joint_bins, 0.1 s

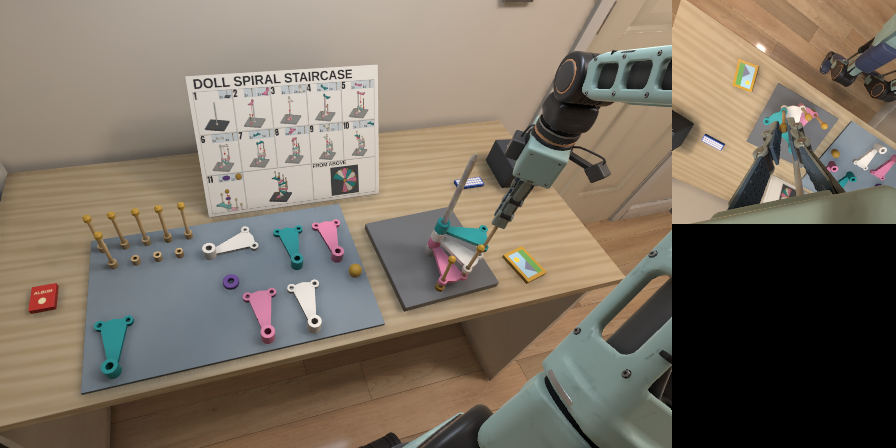R joints 84 40 43 96 -32 57 -66, 342 -416 203, 1 0 -100, -59 81 0, 12. Torso joints 366. Base. Camera 62 152 770, 52 -37 -77, -47 -88 10

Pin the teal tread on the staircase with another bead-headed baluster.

128 129 127 129 127 126 129 16 128 128 128 128
